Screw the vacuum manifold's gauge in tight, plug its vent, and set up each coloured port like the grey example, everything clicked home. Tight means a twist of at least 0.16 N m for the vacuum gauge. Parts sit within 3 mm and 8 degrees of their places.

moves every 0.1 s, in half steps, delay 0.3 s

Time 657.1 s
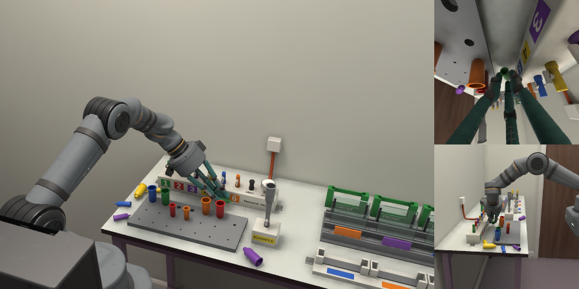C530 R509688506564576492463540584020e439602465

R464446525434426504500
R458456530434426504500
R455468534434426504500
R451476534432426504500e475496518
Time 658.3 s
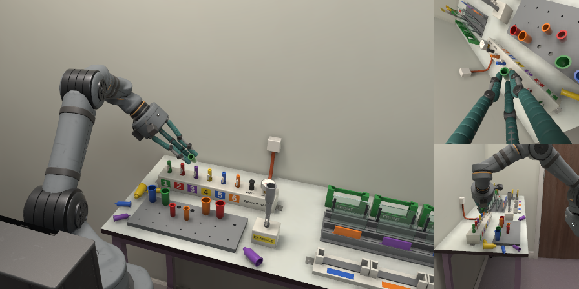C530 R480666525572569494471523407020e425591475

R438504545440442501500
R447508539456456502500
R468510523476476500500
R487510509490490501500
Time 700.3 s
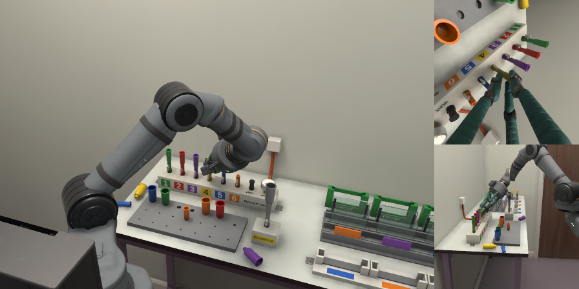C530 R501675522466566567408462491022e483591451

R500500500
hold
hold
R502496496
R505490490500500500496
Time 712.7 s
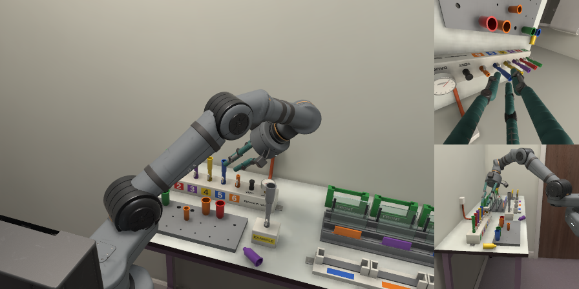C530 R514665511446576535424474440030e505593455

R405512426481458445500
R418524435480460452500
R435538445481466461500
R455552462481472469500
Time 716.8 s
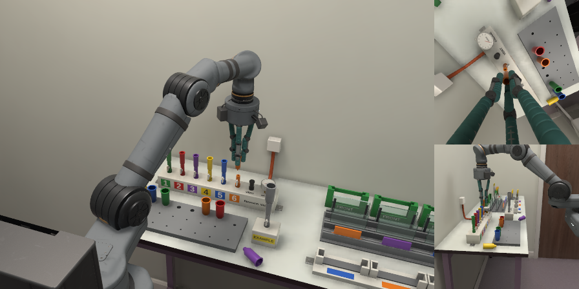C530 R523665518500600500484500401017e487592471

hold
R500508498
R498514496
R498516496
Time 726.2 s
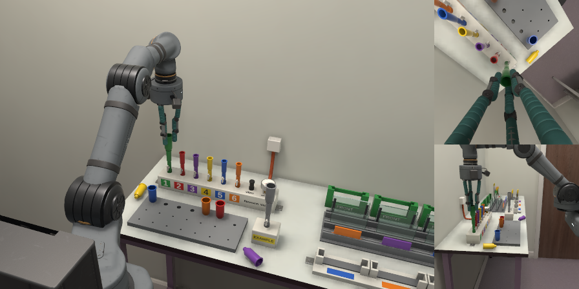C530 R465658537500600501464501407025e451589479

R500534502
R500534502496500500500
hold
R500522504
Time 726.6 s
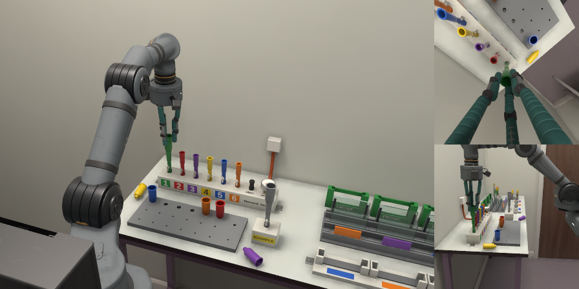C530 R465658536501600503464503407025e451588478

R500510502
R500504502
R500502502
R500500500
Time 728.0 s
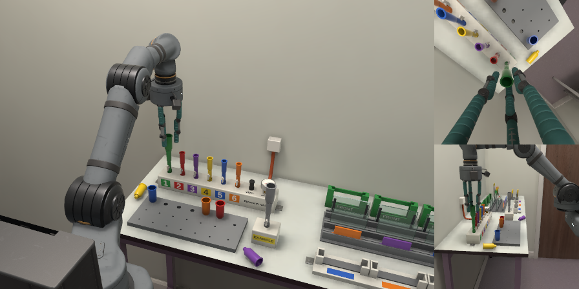C530 R465659537500600501464501407037e451589479

R500484500
R500470500
R502460498
R511460487500504500500
R526466474498510500500
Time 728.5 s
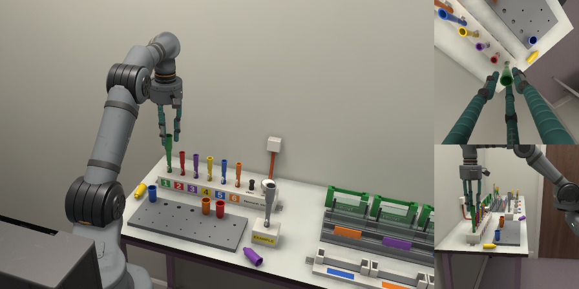C530 R465656537500600501464501407037e452589479

R548474448498518500500e515474463
R570480426500528502500e515462443
R579488411500536502500
R579494409498540500500
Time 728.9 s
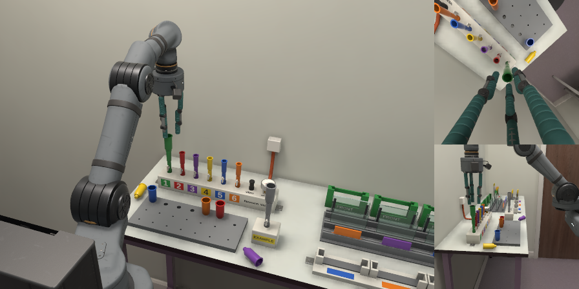C530 R469648533501600501459501409037e455585474

R581504411498542500500
R581512413498544500500
R577526417498544500500
R568542426498542500500
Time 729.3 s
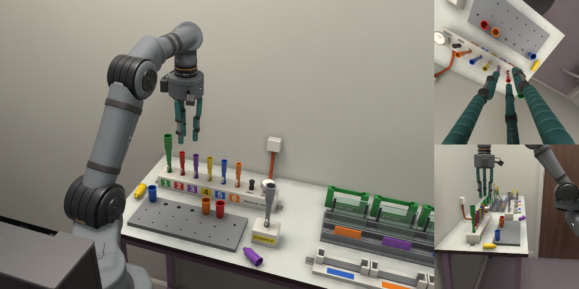C530 R486646514500600501436501423037e459577460

R557564439496538498500
R544580454496534498500
R530594469498532498500
R518598480500528498500e511528509
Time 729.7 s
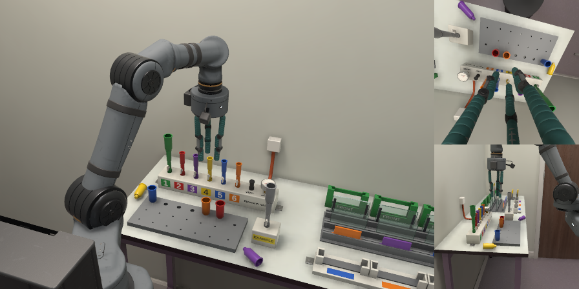C530 R502653497499600501415500447037e463576453

R507578489500520498500
R502550496500510500500
R500524500500504500500
hold
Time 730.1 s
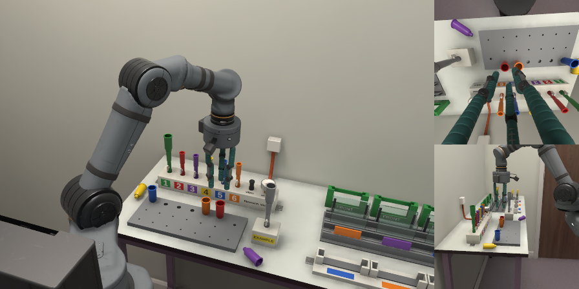C530 R508673491499600500406500467037e466581454

R500500502500500498500
hold
hold
R502508500
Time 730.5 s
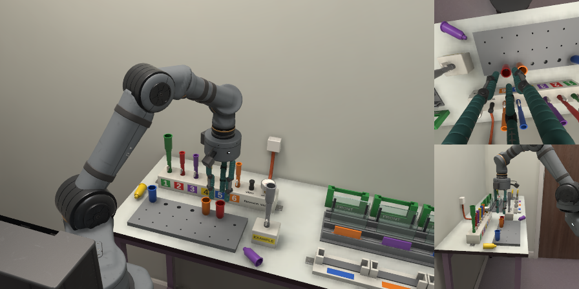C530 R508678491499600500405499470037e467582455

R502516500
R500530500
R500540500
R500542500
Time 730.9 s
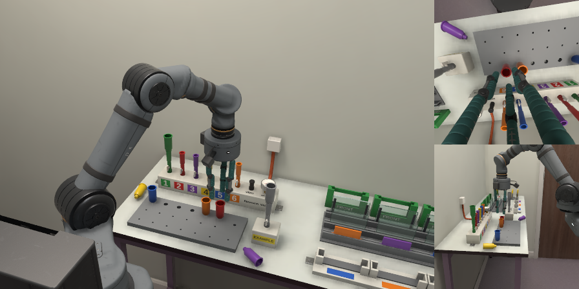C530 R508679491500600500405500470037e467582455

R500536500500500500477
R500526500
R500518498
hold
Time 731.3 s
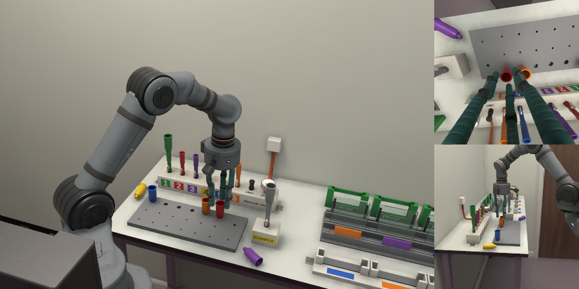C530 R509687491500600500405500470037e469585457

R500504500
hold
hold
hold
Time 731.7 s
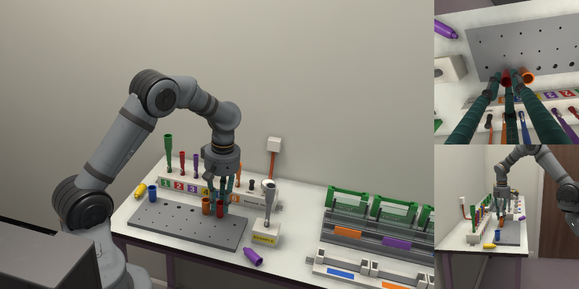C530 R509690491500600500405500470026e470586458

hold
R500498502
R500488502
R500466502
R500444500502498500500
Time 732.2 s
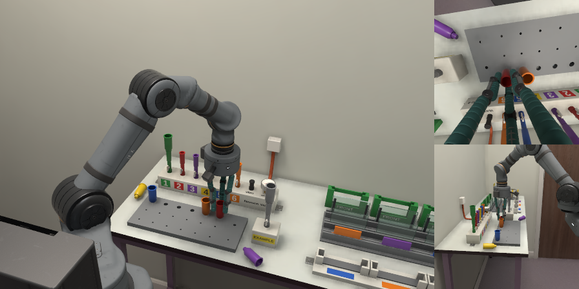C530 R508690491500600500405500470025e470586458

R498416502500494500500
R493394509500490500500
R482390524498488502500
R471396539498488502500
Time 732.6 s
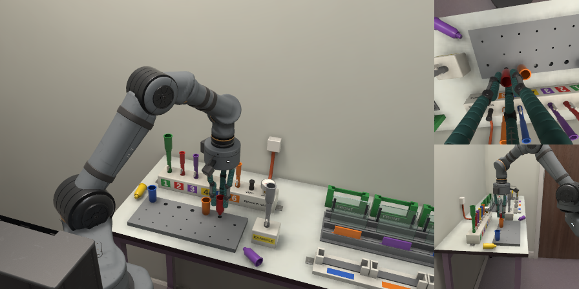C530 R508681491500600500405500469025e467581455

R461414556498486500500
R448436571500486500500
R435462588500486502500
R428482598500486502500
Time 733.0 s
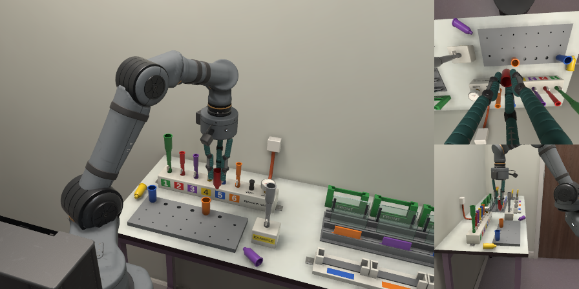C530 R504658497501600500408500461025e463577455

R425496605500486502500e484538568
R424502603502486500500e482544572
R435506586502490500500
R451508564502494500500
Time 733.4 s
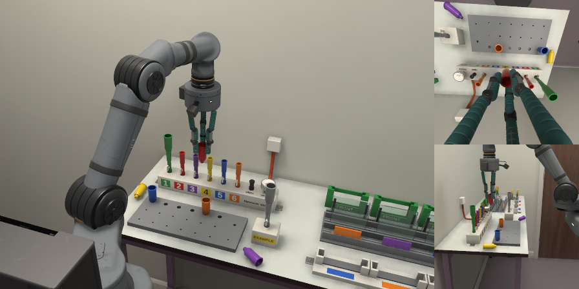C530 R490650516500600499412500452025e461582467

R475510538
R491510517502498502500
R498506504
hold
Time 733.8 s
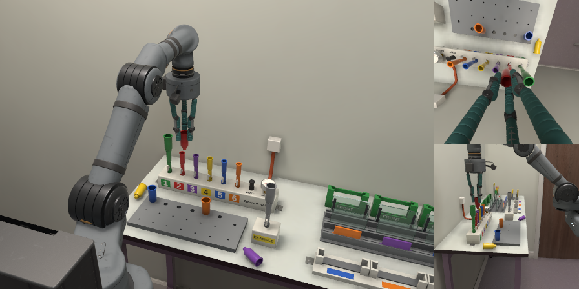C530 R477652532501600499416500446025e459589478

hold
hold
R500506500502500498500
R500512498
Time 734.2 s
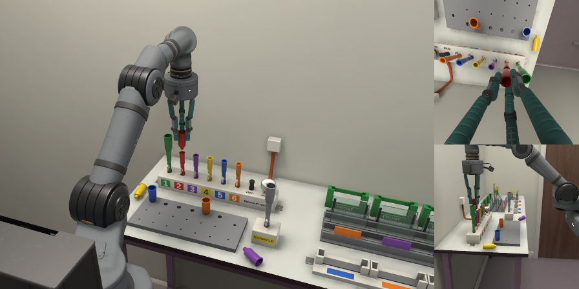C530 R477653533500600500416500446025e459589478

R498514498
R500514500
R500516502
R500516500
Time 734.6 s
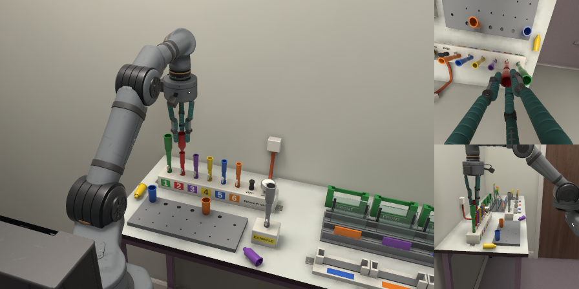C530 R477655533501600501416501446025e457589477

R500516500
R500514500
R500514500
R500522500500500500500
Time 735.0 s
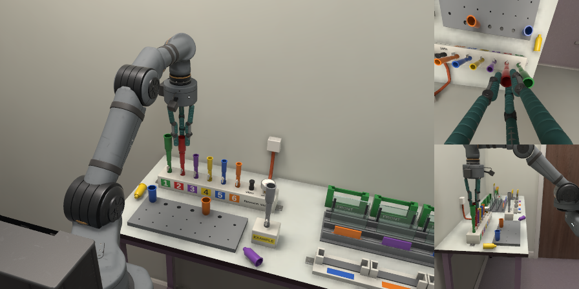C530 R477658533501600501416501446025e456589477

R500528500
R500532502
hold
hold
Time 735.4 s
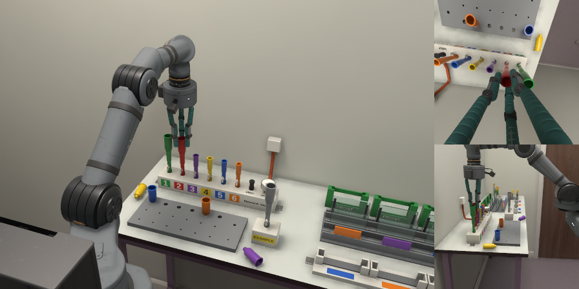C530 R477658533501600502416502446025e456589476

R502520502
R502508502
R500502502
R500500502
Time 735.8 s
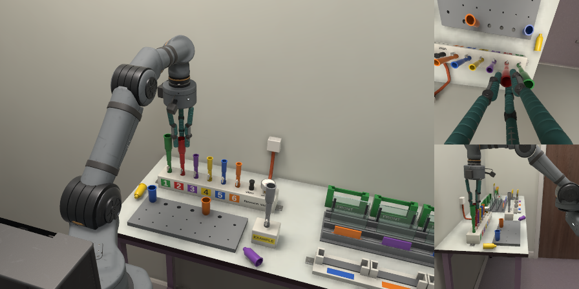C530 R477658533501600502416502446025e456589476

hold
hold
R500498500
hold
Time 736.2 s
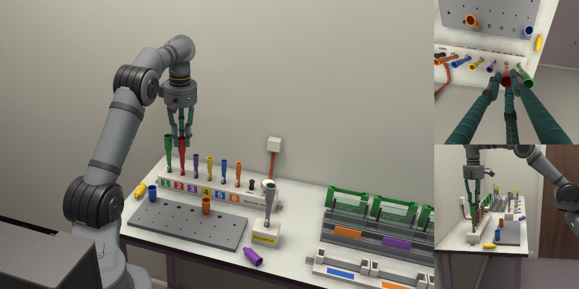C530 R477658533501600501416501446025e456589477

hold
hold
R500502500500500500512
hold
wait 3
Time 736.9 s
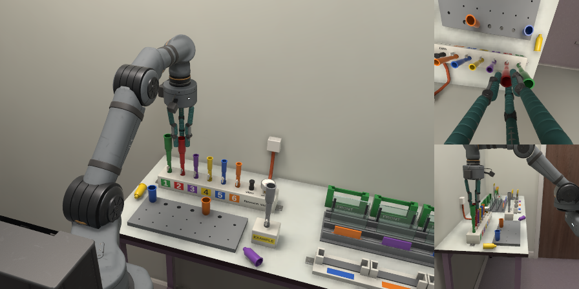C530 R477659533501600501416501446031e456589477

hold
R500492500
R502484500
R502468498500502500500
R503458494502504500500
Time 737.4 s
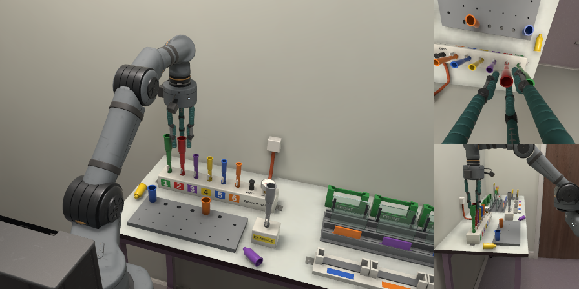C530 R477658533501600501416501446037e456589477

R512458481504514502500
R525464460504528506500
R544474430507548511500e509466437
R560484407511568515500
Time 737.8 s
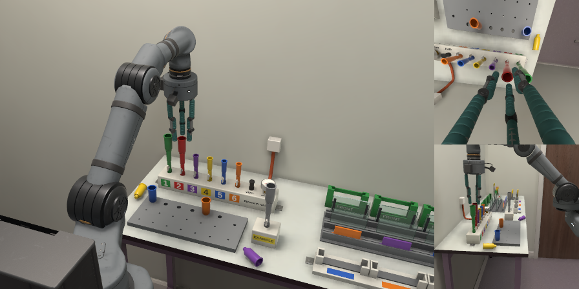C530 R478650531501600503414502450037e458586474

R567490394512582521500
R569494392510590525500
R571500396507594530500
R566502400503596534505
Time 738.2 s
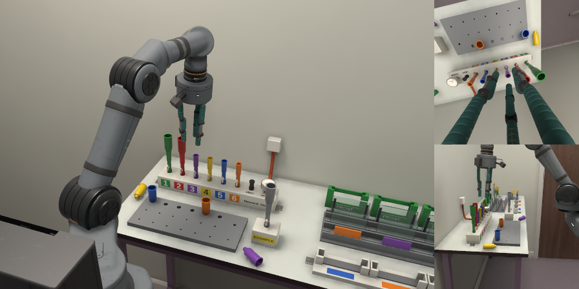C530 R489646513493599512400493494037e459578458

R564500404501594538500
R563500408499592540500
R561502411498590542500
R559502411494588547500
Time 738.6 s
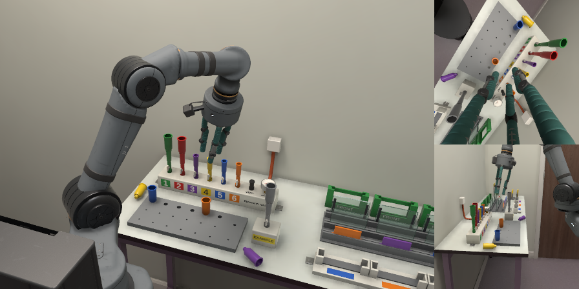C530 R504646491482595526425469559043e466574443

R559504411492586551500
R561508411491586555500e580524453
R561518411489584557500e588532448
R557530413487580559500e594538444
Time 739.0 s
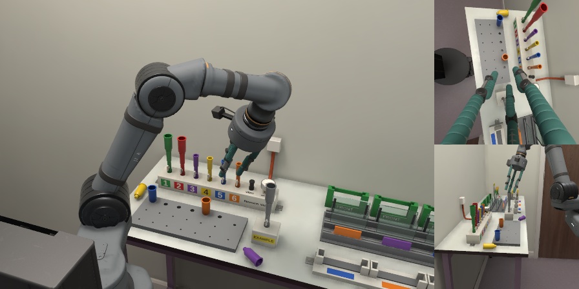C530 R517646472472588539491457590042e480576433

R553552419485574559500
R546572432483568560500
R534594451481564562500
R523610466481562562500
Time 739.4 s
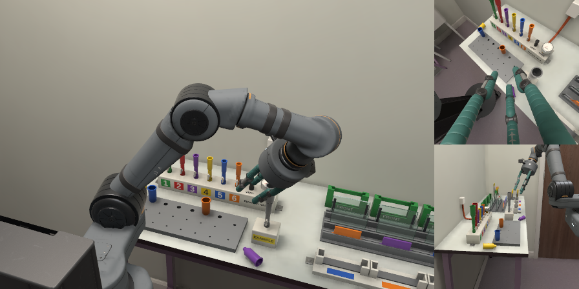C530 R530653453463577551560478577042e500584421

R512618481481554556500
R505612492482546548500
R502586500487532533500
R502556502492518519500
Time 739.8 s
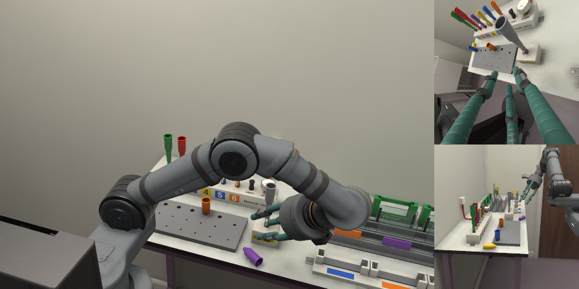C530 R535675445455566560588522542042e517600412

R500526502e502524502
hold
hold
hold
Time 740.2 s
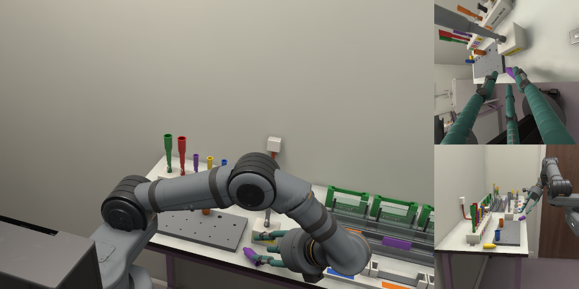C530 R536689445453561564588540526042e522611409

R493502509
R483506517
R478514524500498500500
R480522524
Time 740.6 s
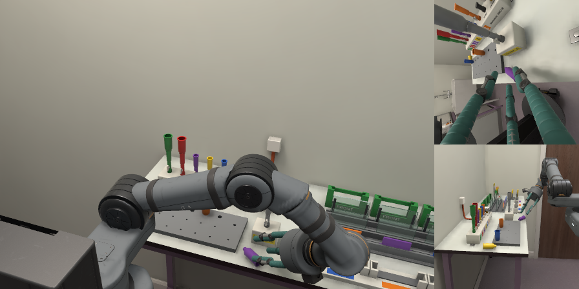C530 R535689445453562563588539526042e521610410

R487528515500498500500
R496532504
R500526500
R500518500
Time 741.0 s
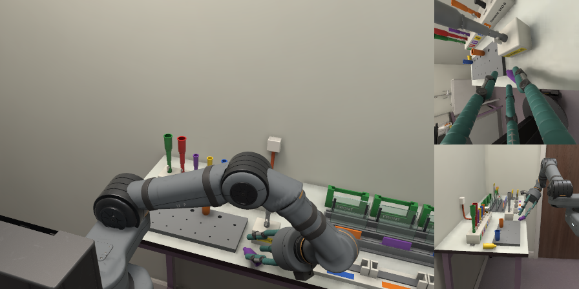C530 R531693450453562563588539528042e519612412

hold
hold
hold
R500500500500500500476
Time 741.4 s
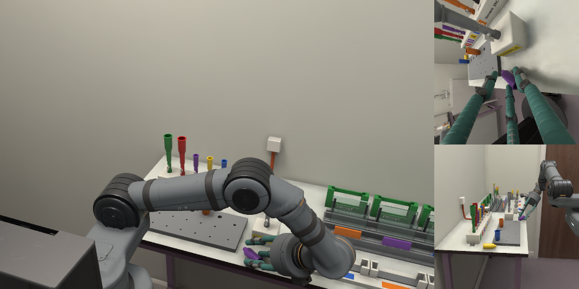C530 R531697450452562563588539528042e521615412

R500502500
hold
hold
hold
hold
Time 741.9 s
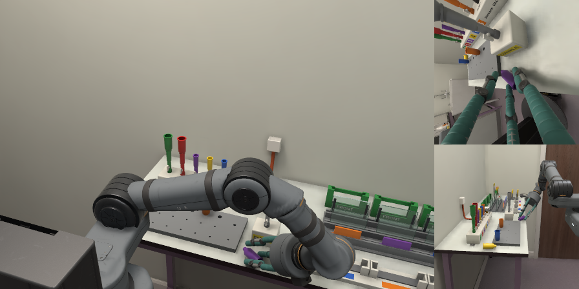C530 R531697450453562563588539528033e521615412

hold
hold
hold
hold
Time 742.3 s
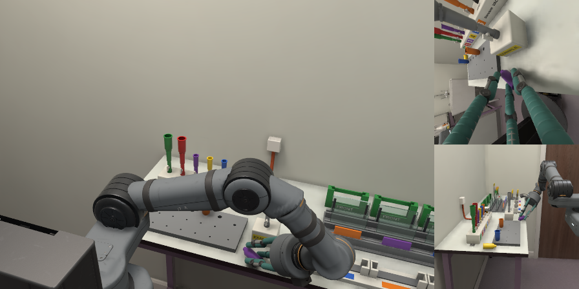C530 R531697450453562563588539528032e521615412

R500494500
R500484500
R500466500
R500446500502496496500
R498416502512482481500
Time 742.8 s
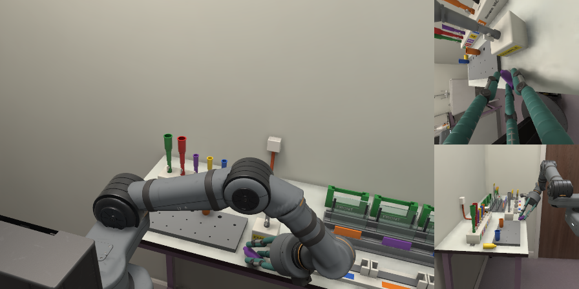C530 R531696450453562563588539528032e520614412

R495392508523466464500
R488384521530452449500
R479386538535444441500
R467404559539438437500
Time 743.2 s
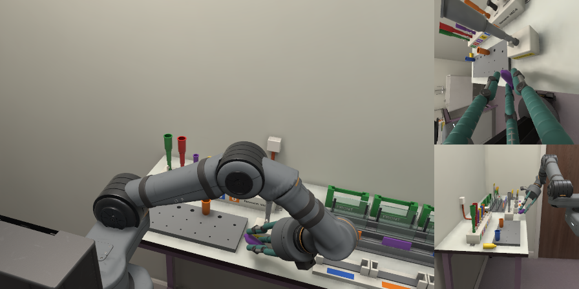C530 R531679450454564562588523541032e515601414

R458424574539434435500e430454546
R451448586538432433500
R450468595538430431500
R450486595536430431500
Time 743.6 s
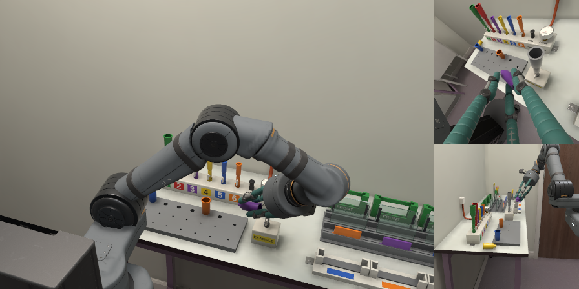C530 R524658462458568560560471574032e500587422

R450494597534428431500
R448498597534428431500
R446500599532428431500
R444500603530426431500
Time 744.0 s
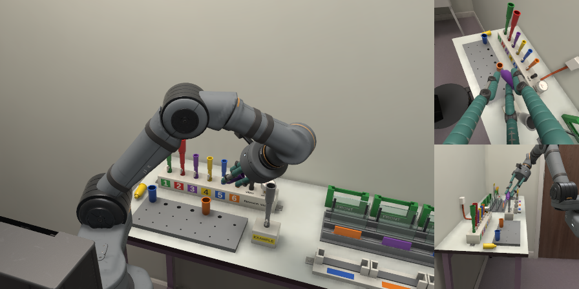C530 R513654482462572558493435576032e485582433

R443500607528426433500
R441500609527430440500
R443500607524438446500
R453502590517452458500e459514536
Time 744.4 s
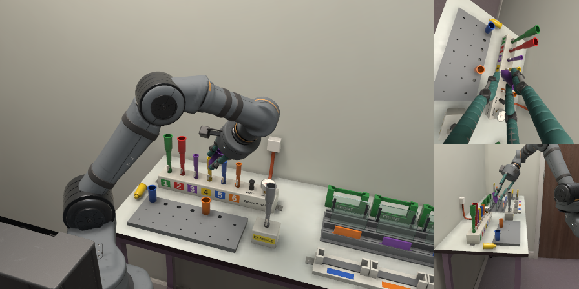C530 R501654504468577556427442537032e472581442

R466504567512468471500
R483508536507484485500
R497512512504496496500
hold
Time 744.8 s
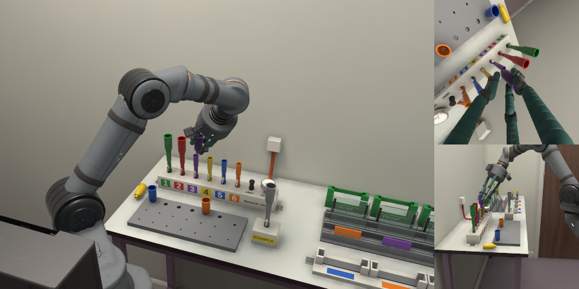C530 R490654524471579554406467498032e465583450

hold
hold
hold
hold
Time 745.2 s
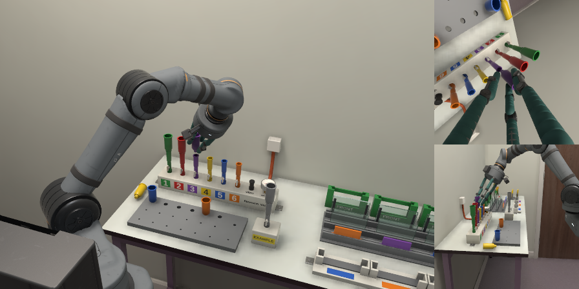C530 R489656526472579555405469496032e464584451

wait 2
R502506502500500498500
R502514504
R500516504500500498500
R500514502
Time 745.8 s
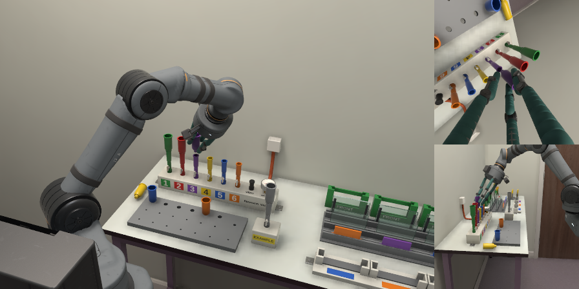C530 R490656526472579555405469496032e464584451

R500514500
R500514500
hold
R500504500
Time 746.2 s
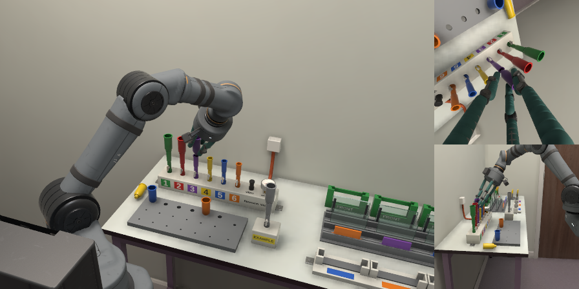C530 R490660526473579555405470496032e464585451

hold
hold
hold
hold
hold
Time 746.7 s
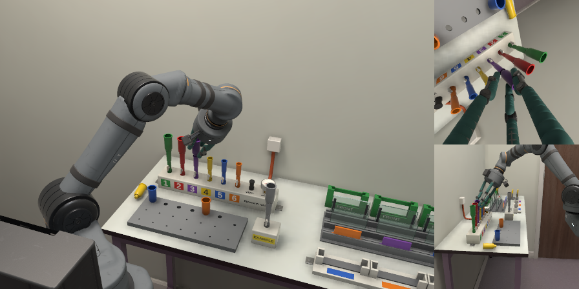C530 R490661526473579555405470496032e465585452

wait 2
R500506500
R500514500
R500518500
R500520500
R500528502
R500532500
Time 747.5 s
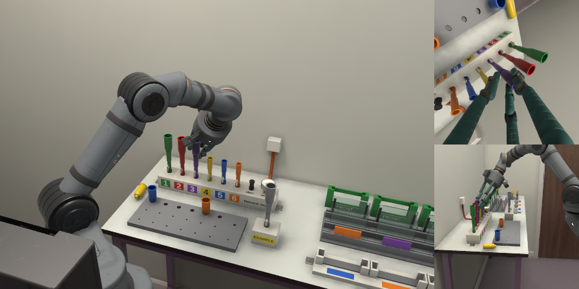C530 R490662526473578556405470496032e465586452

R502532500
R502530500
R500518500
R500506500
